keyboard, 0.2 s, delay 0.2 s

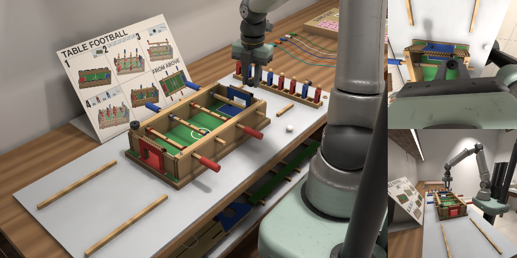R 150 568 1070, 1 100 1, 84 0 -54, 26. Base. Camera 715, -2 57 82, 100 4 0

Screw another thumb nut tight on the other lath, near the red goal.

> a31 r2 s44 q12 x25
